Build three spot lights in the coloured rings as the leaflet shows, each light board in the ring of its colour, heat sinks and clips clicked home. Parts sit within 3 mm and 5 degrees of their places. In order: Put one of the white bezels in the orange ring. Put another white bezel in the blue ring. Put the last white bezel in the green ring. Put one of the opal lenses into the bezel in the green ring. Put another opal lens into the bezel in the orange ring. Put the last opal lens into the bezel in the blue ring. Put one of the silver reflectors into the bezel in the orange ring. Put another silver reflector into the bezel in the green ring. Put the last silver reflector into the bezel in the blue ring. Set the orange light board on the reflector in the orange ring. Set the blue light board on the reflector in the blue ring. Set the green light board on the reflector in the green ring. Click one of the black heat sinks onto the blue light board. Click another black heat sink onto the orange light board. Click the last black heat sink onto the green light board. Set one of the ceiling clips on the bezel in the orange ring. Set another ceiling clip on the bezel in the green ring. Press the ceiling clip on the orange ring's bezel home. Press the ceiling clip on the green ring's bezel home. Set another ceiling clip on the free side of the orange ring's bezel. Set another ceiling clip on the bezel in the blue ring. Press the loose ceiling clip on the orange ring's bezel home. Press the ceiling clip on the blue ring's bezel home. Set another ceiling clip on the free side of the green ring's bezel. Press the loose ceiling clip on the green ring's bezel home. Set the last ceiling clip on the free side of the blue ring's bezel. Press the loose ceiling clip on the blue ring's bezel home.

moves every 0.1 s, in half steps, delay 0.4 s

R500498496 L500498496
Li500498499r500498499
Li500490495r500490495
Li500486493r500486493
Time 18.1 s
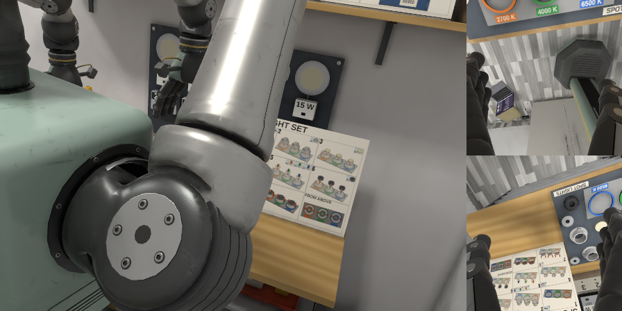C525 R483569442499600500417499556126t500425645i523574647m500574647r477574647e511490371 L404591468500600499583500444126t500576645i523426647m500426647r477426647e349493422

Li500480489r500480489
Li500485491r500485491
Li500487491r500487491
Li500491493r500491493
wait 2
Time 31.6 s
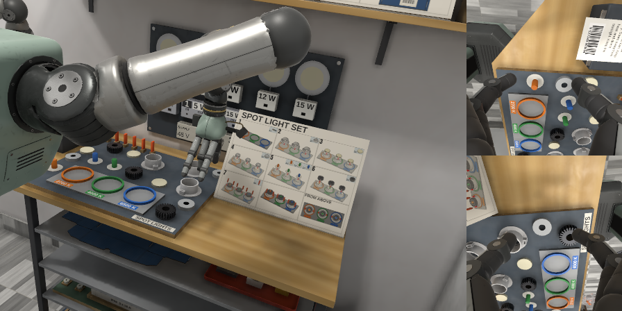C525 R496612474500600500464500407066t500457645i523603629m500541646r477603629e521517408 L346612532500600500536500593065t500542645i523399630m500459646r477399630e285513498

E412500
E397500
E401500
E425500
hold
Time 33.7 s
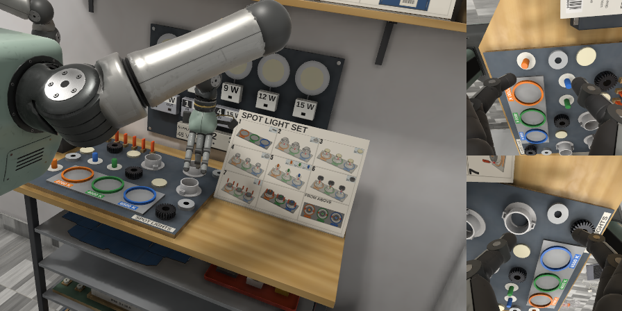C525 R488616492500600500498500400066t500457645i523603629m500541646r477603629e515515426 L368610534500600500551500586065t500542645i523399630m500459646r477399630e301511506

R490552512502490499500e497548527 L601520506502524499500
R497536503e501530513 L601522506502522499500
R499518498 L599524507499522498500
L597526508499522498500
L597530508502522499500
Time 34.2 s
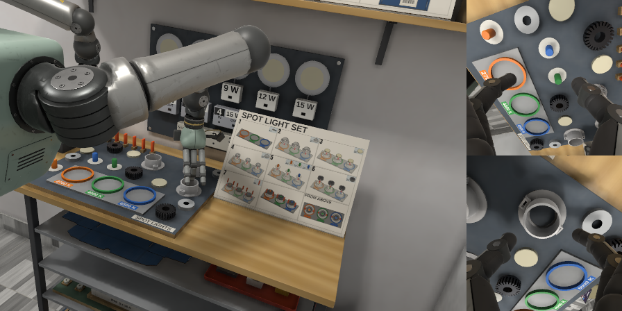C525 R482634505500600499523499403066t500457645i523603629m500541646r477603629e509529445 L393614536500600500567500574065t500542645i523399630m500459646r477399630e327513514

L595532509502522499500
L593538507502522499500
L589544509501520497500
L573550506501518497500
L553550505502514499500e568568476
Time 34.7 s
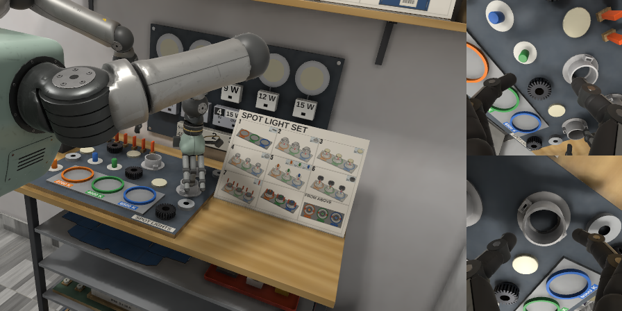C525 R482639506500600500525500403066t500457645i523603629m500541646r477603629e509532447 L422622539500600499581501558065t500542645i523399630m500459646r477399630e356519513

L529544504e543568488
L509534501e520550497
L499518498
R497498499
hold
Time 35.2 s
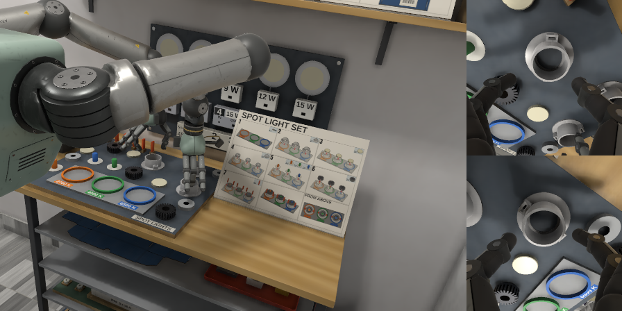C525 R482639506500600500525500403066t500457645i523603629m500541646r477603629e509532447 L445636541500600500591501541065t500542645i523399630m500459646r477399630e381534506

hold
hold
hold
R496498500 L494498500
L492498501
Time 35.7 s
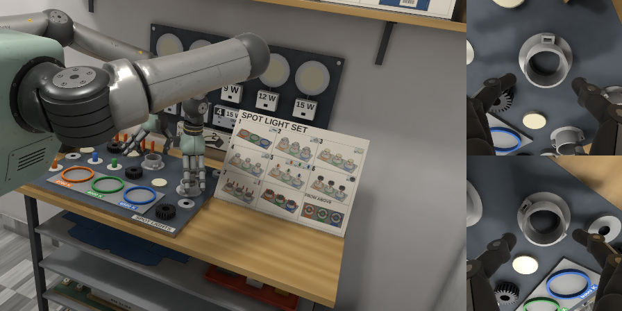C525 R482639506500600500525500403066t500457645i523603629m500541646r477603629e509532447 L446639542500600500591500542065t500542645i523399630m500459646r477399630e383540506

hold
hold
R497498499
L497498497
R497502499 L497502499
R500510500 L499510503500502500500
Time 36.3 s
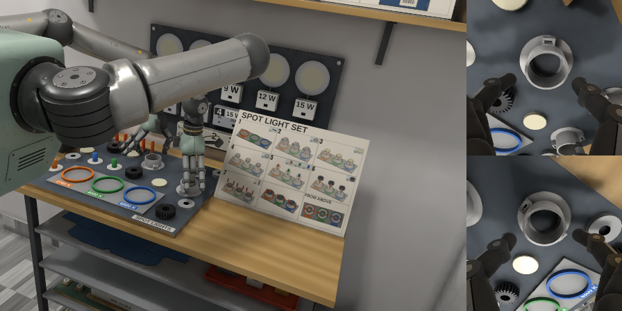C525 R482639506500600500525500403066t500457645i523603629m500541646r477603629e509532447 L445639542500600500591500542065t500542645i523399630m500459646r477399630e383540506

R502516499 L499518503
R502518499 L496520501
R499516498 L496516501e506526500
R497510499 L496512500e506528500
R497504499 L495508498
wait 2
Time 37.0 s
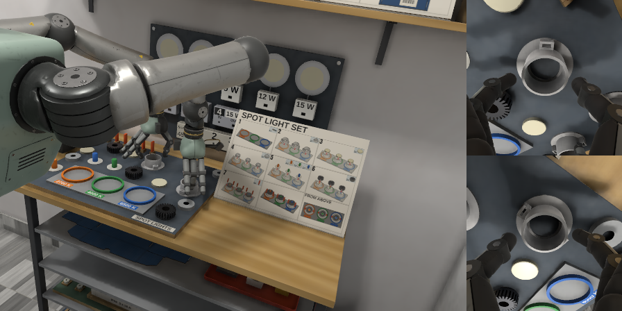C525 R483642506500600500525500403066t500457645i523603629m500541646r477603629e509534447 L446643543500600500591500541065t500542645i523399630m500459646r477399630e384543506

hold
R497498499t500503500m500497500 Lt500497500m500503500
R497500499t500505500m500495500 L497500497t500495500m500505500
Rm500495500
Rt500505500m500495500 Lt500495500m500505500
Rt500505500m500495500 Lt500495500m500505500
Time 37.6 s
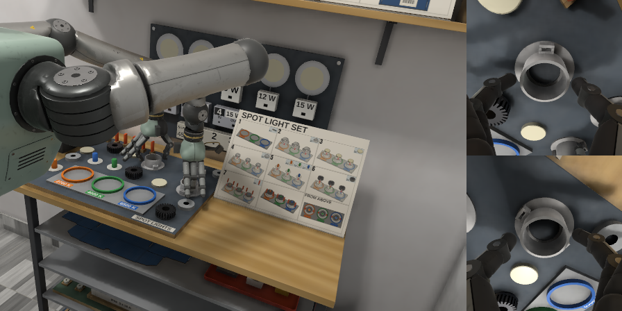C525 R483644506500600500525500403066t500457645i523603629m500541646r477603629e509535448 L446645543500600500591500541065t500542645i523399630m500459646r477399630e384546506

R497496499t500505500m500495500 L496496500t500495500m500505500
R497488499t500503500i500499501r500499501 L496488500t500497500i500499499r500499499
R495478498500502500500t500507499i500496503m500488498r500496503 L494480496500498500500t500493499i500501501m500512498r500501501
R486468492502512499500t500512498i500494505m500480496r500494505 L485472489499494498500t500488498i500505504m500520496r500505504
R475460484502526499500t500513497i500494505m500479495r500494505 L471466481499490498500t500487497i500507506m500521495r500507506
R459462477500542500500t500515497i500494505m500479495r500494505 L454466468500484500500t500485497i500507506m500521495r500507506
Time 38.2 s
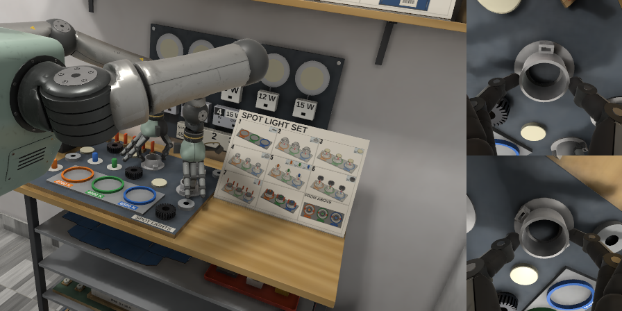C525 R483644506500600500525500403055t500463645i523603629m500536647r477603629e509535448 L446645543500600500591500541055t500537645i523399630m500464647r477399630e384546506

R447470473500554500500i500494505r500494505 L439470457500476500500i500506505r500506505
R440478467500564500500i500493505r500493505 L429474450500470500500i500506504r500506504
R437482464500568500500i500493505r500493505e491500510 L422478446498468501500
R438488466500570500500e490500512 L418484443498468501500
R435492465500572500500i500496503r500496503e487506518 L416490442498466501500i500504502r500504502e418492521
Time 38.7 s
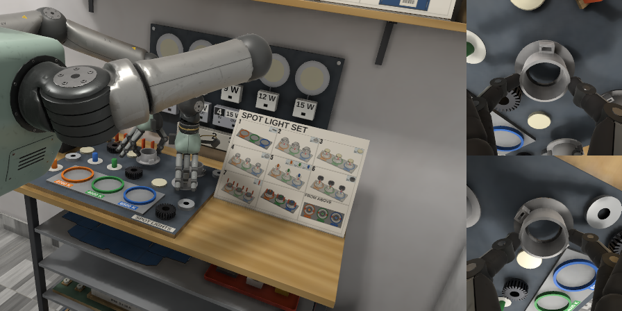C525 R478636503500600500506500400052t500464645i523596634m500534647r477596634e510532446 L440638539500600500588500548052t500536645i523405635m500466646r477405635e375539511

R435496465500570500500e483498522 L416494442498466501500i500505503r500505503e427478511
R438502466500568500500i500499500r500499500e475488524 L417496440498466501500e432480507
R443508468501564502500i500501499r500501499e478498526 L417500440498466501500i500505503r500505503e431496505
R451516472501554502500 L418504443498468501500
R468522482498536501500 L429512450498470501500
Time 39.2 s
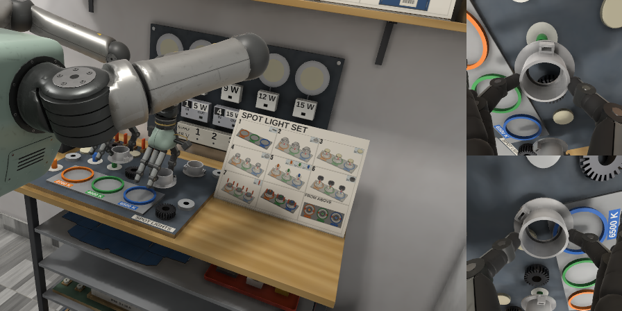C525 R461632494500600500445501417052t500464645i523588641m500534647r477588641e509533447 L419633525500600500569499572052t500536645i523412640m500466646r477412640e350535520

R484524491498518501500 L444518459499476503500
R494516496501508502500 L464522473501486502500
L484522485500494500500
R501500497500500500500 L495514491
hold
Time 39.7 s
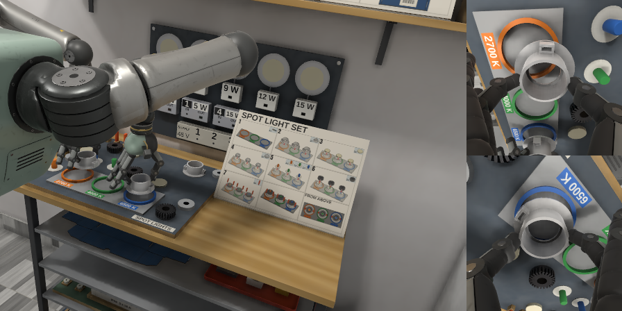C525 R448635487500600500411500453052t500464645i523584643m500534647r477584643e503533454 L399634510501600500546500589052t500536645i523418644m500466646r477418644e331533521

hold
L500498500
hold
hold
R501498497 L501498497
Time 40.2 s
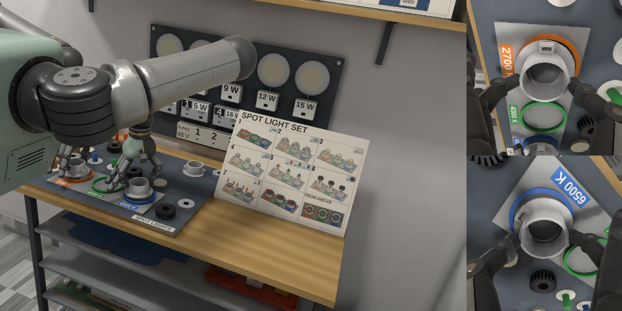C525 R446638487500600500409500459052t500464645i523584643m500534647r477584643e503535454 L393639505500600500537500593052t500536645i523418644m500466646r477418644e327536522

hold
L501498497
hold
hold
hold
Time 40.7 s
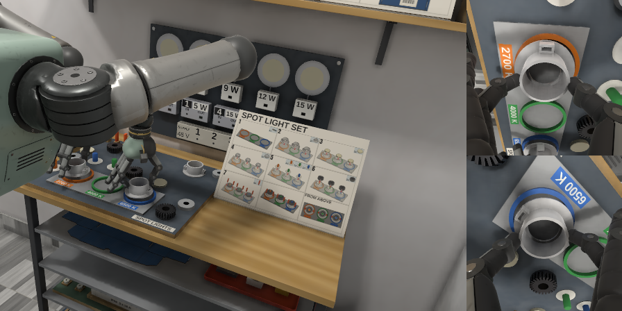C525 R447638487500600500409500459052t500464645i523584643m500534647r477584643e503535454 L393639506500600500537500593052t500536645i523418644m500466646r477418644e328536522

R503504497 L503500501
R505510496 L503502503
R503512497 L503506501
R499514498 L500510500
R499512498 L499514498
R499510498 L499514498
R499506498 L499512498
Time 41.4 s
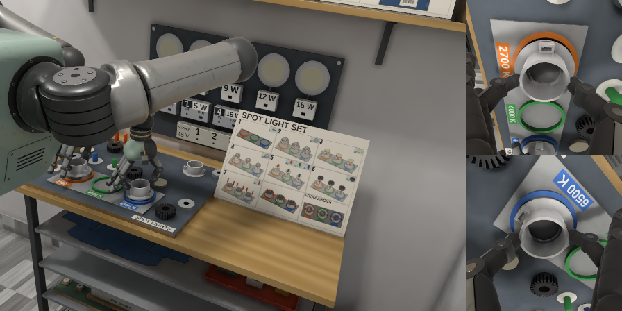C525 R447640486500600500409500459052t500464645i523584643m500534647r477584643e504536454 L394639506500600500537500593052t500536645i523418644m500466646r477418644e328537522

L499510498
L499506498
hold
hold
Rt500507499i500502499m500489498r500502499 Lt500493499m500511498
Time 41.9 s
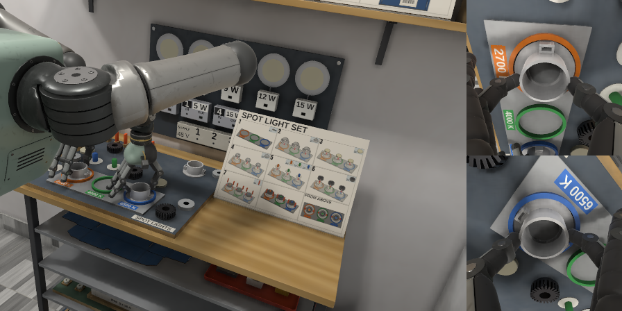C525 R448642486500600500409500459052t500464645i523584643m500534646r477584643e504538454 L394643506500600500537500593052t500536645i523418644m500466646r477418644e329539522

R499498498t500501500i500501500m500500501r500501500 L497500499t500501500m500501500
Rt500499500m500501500 Lm500499500
Lt500501500
Rt500499500i500499500m500500499r500499500 Lm500499500
R497496499t500499500i500501500m500501500r500501500 L499496498t500501500
R497488499t500495500i500503498m500505500r500503498 L499488498t500505500i500499499m500495500r500499499
R500480500t500494500i500511493m500506500r500511493 L499480498500498500500t500507500i500489493m500494500r500489493
R504466505502498499500t500496500i500511492m500504500r500511492 L503468501500496500500t500504500i500487492m500495500r500487492
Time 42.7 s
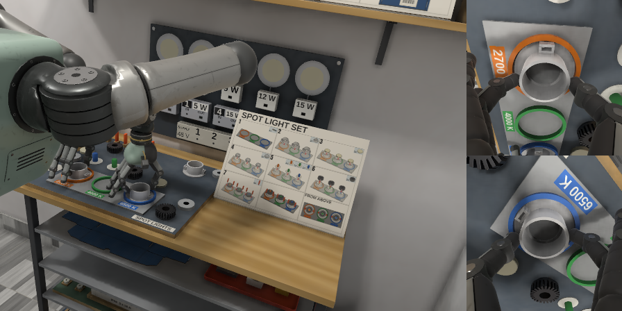C525 R448642486500600500409500459056t500462645i523584643m500536647r477584643e504538454 L394643506500600500537500593056t500538645i523418644m500464646r477418644e329540522

R509458514500494500500i500510493r500510493 L508458510500492500500i500487491m500498500r500487491e504472494
R525462533500484500500 L520460531500480500500i500489492r500489492e511476496
R540472555500476500500i500505496r500505496 L533472554500466500500i500492493r500492493e524474495
R549480571500470500500i500504496r500504496 L542484570500454500500i500494495r500494495e538476494
R553486578499466498500i500504496r500504496e483486511 L548490580500448500500e544492498
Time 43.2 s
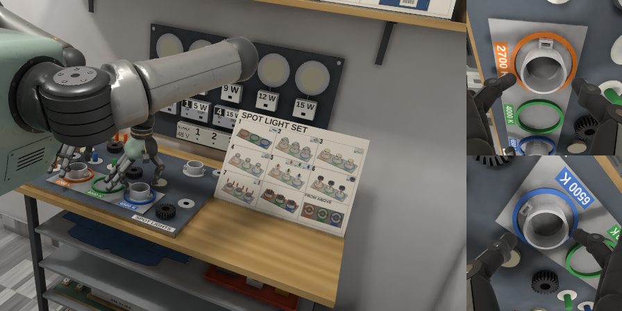C525 R448637487500600500410500457066t500457645i523593637m500541647r477593637e504536453 L394638507500600500535500594066t500543645i523408638m500459647r477408638e328537522

R557490583499464498500e477488519 L551494583500446500500i500496496r500496496e549510500
R557496581500464500500e474496523 L550498580500446500500i500497497r500497497e554518501
R555498582502464499500e470500528 L548504580500446500500i500497497r500497497e559520497
R555500582502464499500e463504533 L548508580500448500500i500496497r500496497
R557506581502464499500 L550512581502448499500
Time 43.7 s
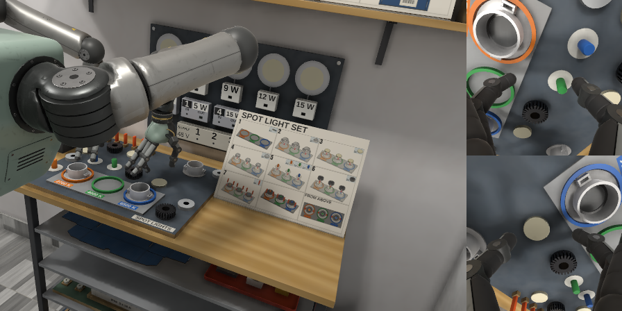C525 R459631503500600500422500438066t500457645i523596635m500541647r477596635e503530453 L403633522500600500502500600066t500542645i523400632m500459647r477400632e335531521

R553510578502466499500 L546516577502448499500i500498498r500498498
R545514568502470499500 L538522567502456499500
R538520556502474499500e454544543 L531528554502464499500
R524522534502484499500 L518528531502478499500
R509522514502492499500 L507524512501490497500
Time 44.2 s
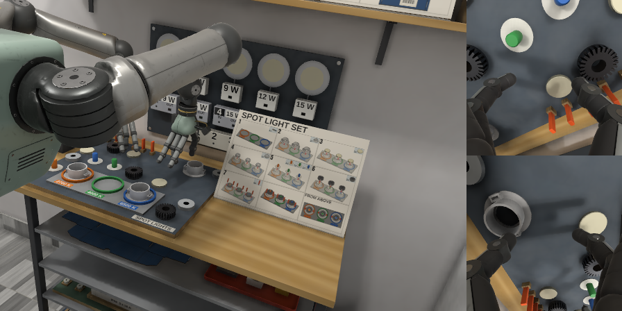C525 R475632526500600499447499415066t500457645i523596635m500541647r477596635e495530461 L417635545500600499453501588066t500542645i523398630m500459647r477398630e353537520

R501512502 L499512503
L497502499502500499500
hold
hold
hold
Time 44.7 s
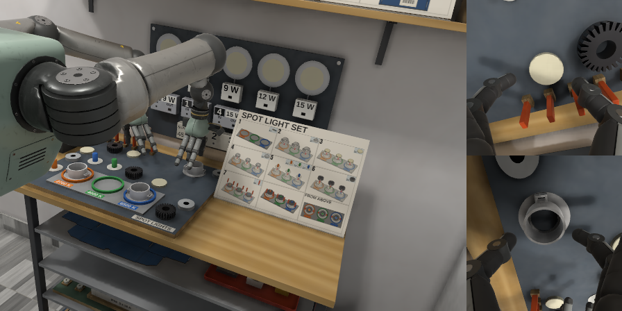C525 R484638539499600500465500406066t500457645i523596635m500541647r477596635e486538468 L425643558501600499430501571066t500542645i523397629m500459647r477397629e367547516

hold
L494498496
hold
hold
hold
R499508498
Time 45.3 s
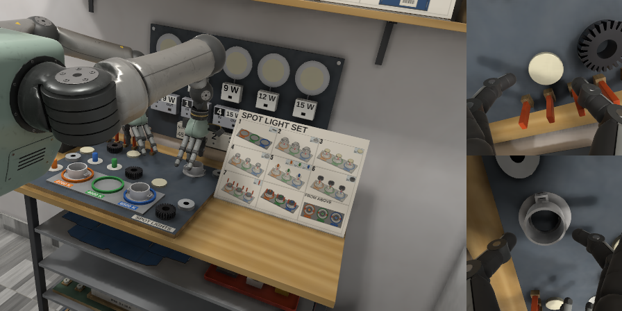C525 R484638539500600500465500406066t500457645i523596635m500541647r477596635e486538468 L425643558501600500430501571066t500542645i523397629m500459647r477397629e367547516

R500518496
R500522496
R500520496
R499516496e494526507
R497510499e492526507
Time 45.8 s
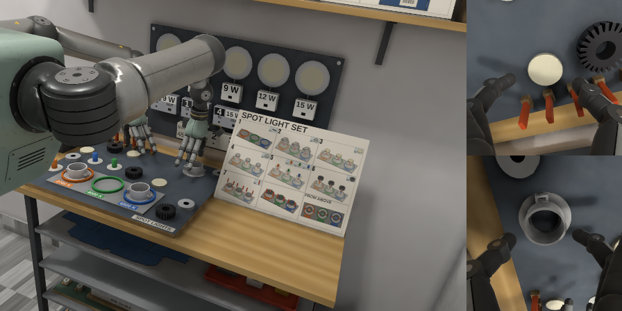C525 R484639539500600500465500406066t500457645i523596635m500541647r477596635e486539469 L425643558501600500430501571066t500542645i523397629m500459647r477397629e367547516

Re494520507
hold
hold
R499498496
Rt500502500i500506494m500498500r500506494
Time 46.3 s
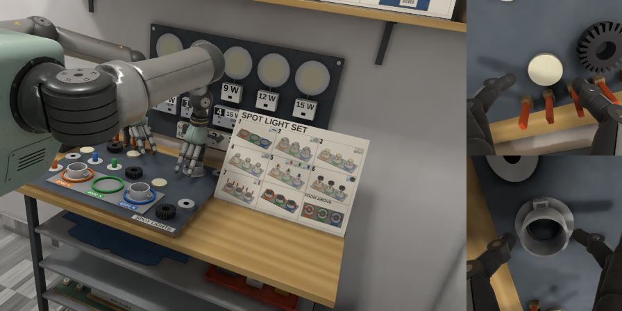C525 R485644539500600500465500406066t500457645i523596635m500541647r477596635e486544469 L425643558501600500430501571066t500542645i523397629m500459647r477397629e367547516

Rt500505500m500495500
R497500497
Rt500505500m500495500
Rt500505500m500495500
Rt500505500m500495500
R499496498t500501500m500498500
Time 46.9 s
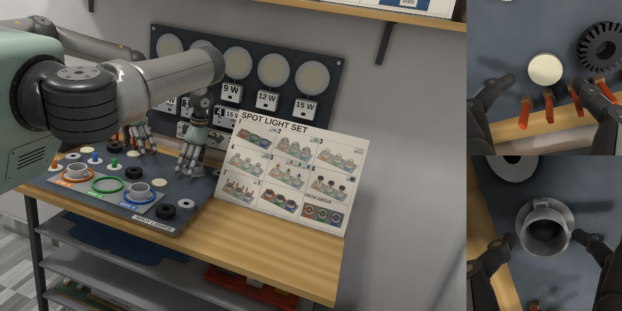C525 R485644539500600500465500406065t500458645i523597634m500540647r477597634e487544469 L425643558501600499430501571066t500542645i523397629m500459647r477397629e367547516

R499490496t500505499i500504497m500491498r500504497
R496480495t500510498i500501500m500483496r500501500
R487470488t500514497i500496503m500479495r500496503
R473466480i500493506r500493506
R456468468t500514497i500493505m500479495r500493505
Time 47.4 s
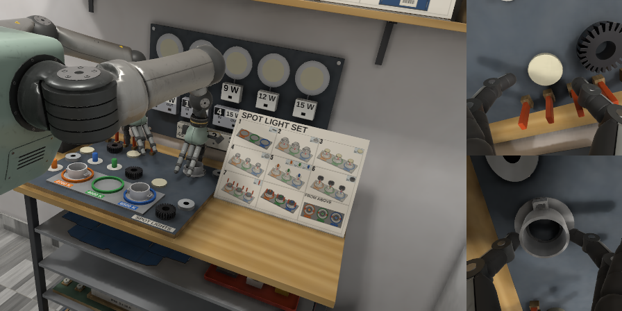C525 R484645539500600500465500406055t500463645i523598633m500536647r477598633e487545469 L425643558501600500430501571066t500542645i523397629m500459647r477397629e367547516

R439472457499502498500i500496503r500496503
R427478449i500497502r500497502
R419482445498502501500i500496502r500496502e507486491
R417486444i500498501r500498501e500486496
R417488444498502501500i500497502r500497502
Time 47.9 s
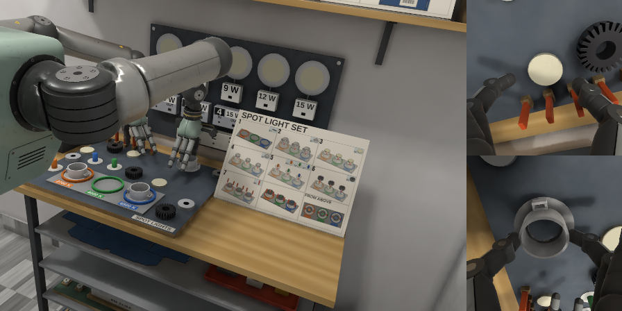C525 R479638535500600501465501406052t500464645i523592638m500534646r477592638e490539466 L425643558501600499430501571066t500542645i523397629m500459647r477397629e367547516

R416490442i500495503r500495503
R414494443500502500500i500496502r500496502e486490508
R414496443e476478511
R414498443i500499500r500499500e472486515
R414502443498502501500i500497501r500497501e471502520
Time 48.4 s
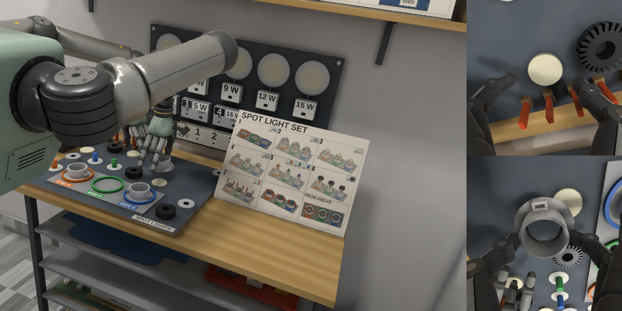C525 R455633520500600500463500407052t500464645i523587641m500534646r477587641e493535463 L425643558501600499430501571066t500542645i523397629m500459647r477397629e367547516

R418506443e470510522
R428512451501502502500i500496502r500496502e469510520 L499498496
R439516459e473516519
R461520472e480522516
R482520486e489520511
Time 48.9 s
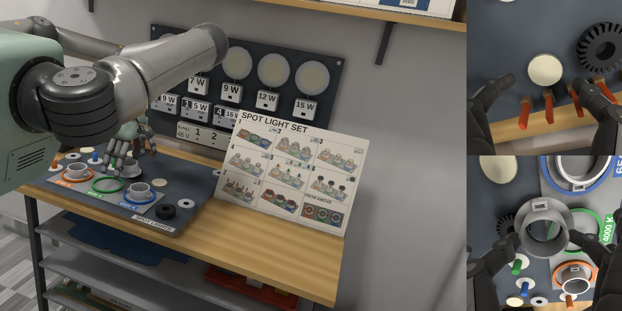C525 R432633504501600500461500408052t500464645i523582643m500534646r477582643e487532466 L425643558501600499430501571066t500542645i523397629m500459647r477397629e367547516

R493514494e493510505
hold
hold
hold
R500502500500502500500 L496510501t500498500m500502500
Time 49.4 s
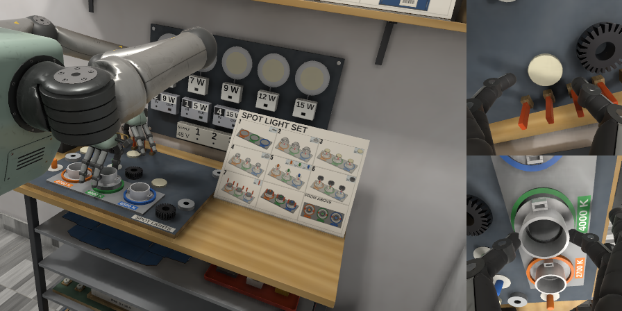C525 R420638497500600500461500408052t500464645i523579645m500534646r477579645e481535471 L425643558501600499430501571066t500542645i523397629m500459647r477397629e367547516

R503508501500504500500 L497522503t500495500m500505500
R503514501500504500500 L498528501t500497500i500501501m500505500r500501501
R502514499 L498524501t500499500i500501500m500501500r500501500
R499512498 L497518499t500499500i500501500m500501500r500500499
R497510499 L499510496t500494499i500501501m500508499r500501501
L499504496t500499500i500499499m500501500r500499499
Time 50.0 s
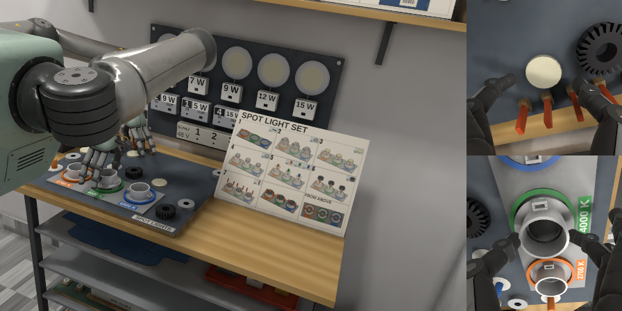C525 R420639497500600500459500409052t500464645i523579645m500534646r477579645e480536471 L424645558500600499430501571063t500541645i523397629m500460647r477397629e368549516

Lt500496500i500499500m500505500
R501500497 Lt500499500m500498500
Lm500498500
Lm500497500
hold
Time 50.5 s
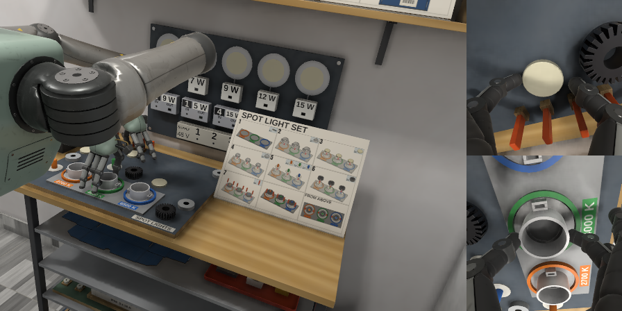C525 R420643497500600500458500409052t500464645i523579645m500534646r477579645e480539472 L424650559500600500430500571054t500539645i523398630m500467646r477398629e369552516

Rt500507499m500489498 Lt500496500m500504500
R499498498t500499500m500499500 L499500496501500502500t500495500
Rm500501500
R499498498 Lt500495500m500505500
Rt500499500m500501500 Lt500495500
hold
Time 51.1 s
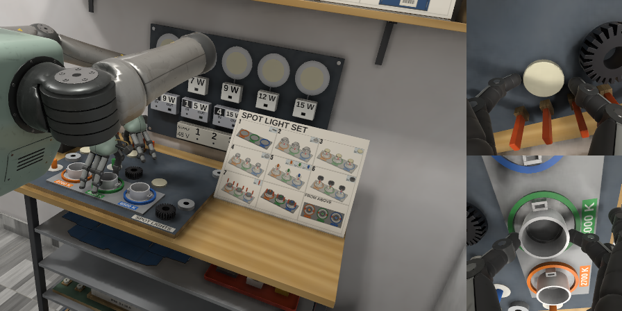C525 R421643497500600500458500409052t500464645i523579645m500534646r477579645e480539472 L424650559500600500430500571056t500538645i523398629m500465646r477398629e369552515

Rt500495500i500502499m500504500r500502499 Lt500495500m500505500
Rt500494500i500512493m500505500r500512493 Lt500499500m500501500
Rt500496500i500516490r500516490 Lt500498499i500502501m500505499r500501501
Ri500516490r500516490 Li500504503r500502502
Ri500512492r500512492 Lt500497499i500504504m500506499r500503503
Ri500508494r500508494 Lt500497500i500506505r500504503
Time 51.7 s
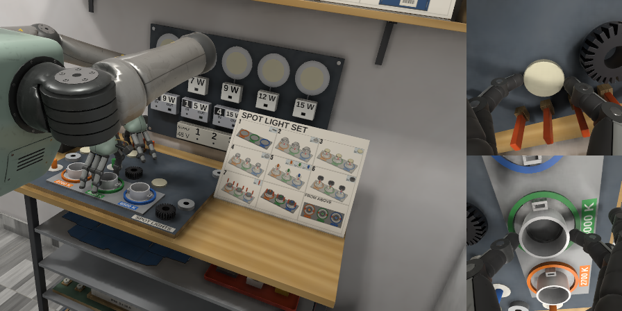C525 R421643497500600500458500409058t500461645i523579645m500537646r477579645e480538471 L425650559500600500430500571047t500532645i523398629m500468646r477398629e369552515

Ri500506495r500506495 Li500506505r500505504
R499492498
R499482498
R502468499500498500500 Lr500503503
R505454502500496500500
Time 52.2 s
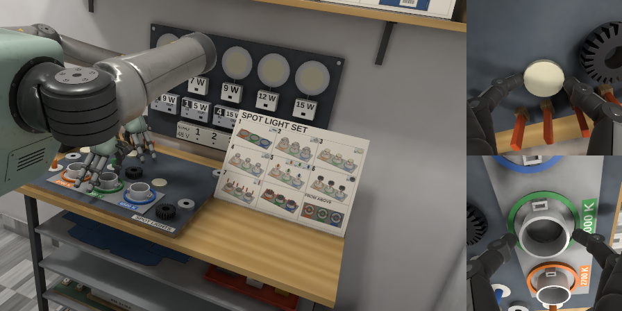C525 R421643497500600500458500409065t500458645i523599633m500541646r477599633e480538471 L425650559500600500430500571046t500532644i523402633m500468646r477401631e369552515

R523446509500482500500 Lr500505503
R548442518499462498500
R571446529499446498500
R584458534498436501500
R591470536498430501500e530470467
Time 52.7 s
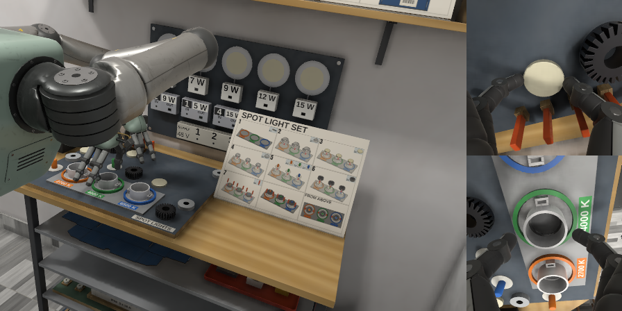C525 R421636497500600500460500408065t500458645i523602629m500541646r477602629e482535470 L425650559500600500430499571045t500532645i523407637m500468646r477405635e369552515

R592482538499430498500e523472472
R587490537499432498500
R576502531500438500500
R558514523500452500500
R533524513499472498500
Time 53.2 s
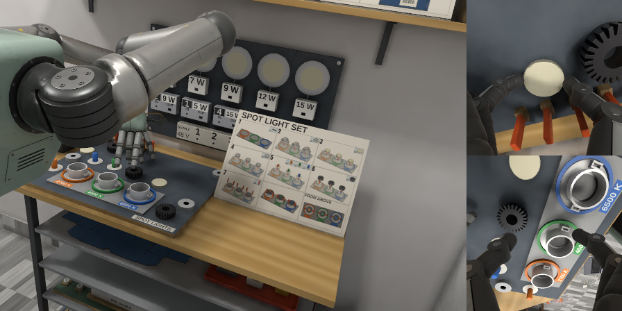C525 R440624505500600499510499400066t500458645i523602629m500541646r477602629e491524461 L425650559499600500430499571045t500532645i523407637m500469646r477409638e369552515

R510522505499488498500
R500510500
hold
hold
hold
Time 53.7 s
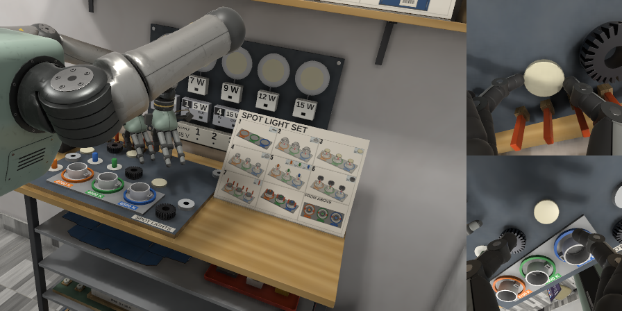C525 R459626513500600499556499417066t500458645i523602629m500541646r477602629e495522457 L425650559499600500430499571045t500532645i523407637m500469646r477409638e369552515

hold
hold
R497498499
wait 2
R497498499 L497492497
L498482494
L497468486500504500500
L496458474500510500500
L493456453500516500500
